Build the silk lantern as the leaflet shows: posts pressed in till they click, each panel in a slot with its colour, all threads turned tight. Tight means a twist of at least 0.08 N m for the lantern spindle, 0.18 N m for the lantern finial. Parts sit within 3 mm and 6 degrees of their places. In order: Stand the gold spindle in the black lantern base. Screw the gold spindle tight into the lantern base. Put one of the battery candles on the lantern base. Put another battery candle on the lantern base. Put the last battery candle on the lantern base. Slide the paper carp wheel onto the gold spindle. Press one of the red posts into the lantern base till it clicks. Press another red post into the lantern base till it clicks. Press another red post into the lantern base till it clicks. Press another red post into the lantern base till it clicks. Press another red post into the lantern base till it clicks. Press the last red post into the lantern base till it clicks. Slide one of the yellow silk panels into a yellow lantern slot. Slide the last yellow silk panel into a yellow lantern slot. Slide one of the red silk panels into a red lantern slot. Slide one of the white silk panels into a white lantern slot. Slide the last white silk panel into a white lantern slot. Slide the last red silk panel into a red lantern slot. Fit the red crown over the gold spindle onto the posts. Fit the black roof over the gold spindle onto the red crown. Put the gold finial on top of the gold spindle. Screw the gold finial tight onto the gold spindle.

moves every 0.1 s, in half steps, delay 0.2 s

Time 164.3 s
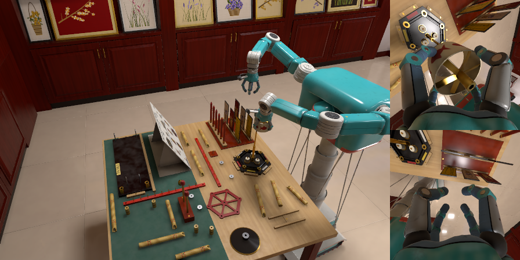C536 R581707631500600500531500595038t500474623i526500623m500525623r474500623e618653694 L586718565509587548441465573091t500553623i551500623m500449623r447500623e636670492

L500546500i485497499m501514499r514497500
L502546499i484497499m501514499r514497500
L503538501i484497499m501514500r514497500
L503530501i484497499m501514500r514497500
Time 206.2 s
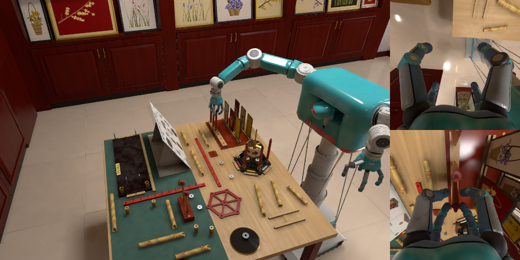C536 R531752641501600500589499455028t500480623i521500624m500521623r479500623e591671672 L662707448500600500409500541106t500560623i559500623m500440624r440500623e734653433

Rt500506500i494500500m500494500r505500500
Rt500506500i494500500m500494500r505500500
Rt500506499i494500499m500494499r506500499
Rt500501499i498500499m500499499r506500500
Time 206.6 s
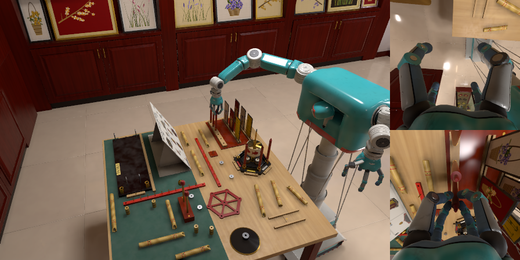C536 R531752641501600500589499455012t500488624i513500624m500514624r486500623e591671672 L662707448500600500409500541106t500560623i559500623m500440624r440500623e734653433

Rt500507496i490500495m500489495r508500496
Rt500519488i474500483m500473482r523500484
Rt500527480i464500469m500463469r534500470
Rt500522485i469500476m500468476r528500478
hold
Ri470500477
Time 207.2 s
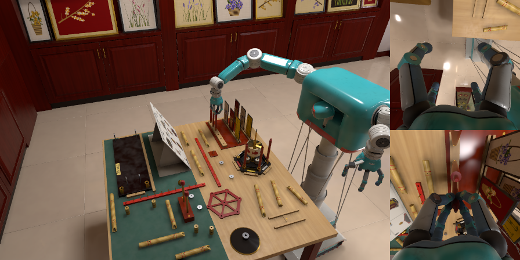C536 R531752641501600500589499455007t500491623i510500623m500511623r490500623e591671672 L662707448500600500409500541106t500560623i559500623m500440624r440500623e734653433

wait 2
R503486501
R502470499
R505452490e508474504
R515444476e506464500
R532458443e503474497
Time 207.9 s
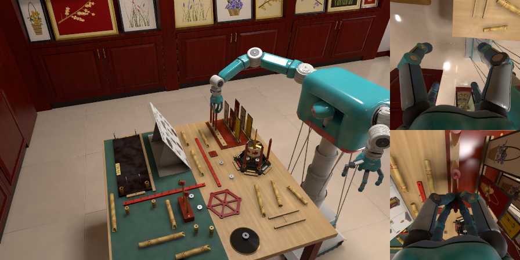C536 R531748641501600500589499455007t500491623i510500623m500511623r490500623e591670673 L662707448500600500409500541106t500560623i559500623m500440624r440500623e734653433

R549478411e496484489
R556490395e488488477
R558492395e486488471
R567492401497500499500e486490471
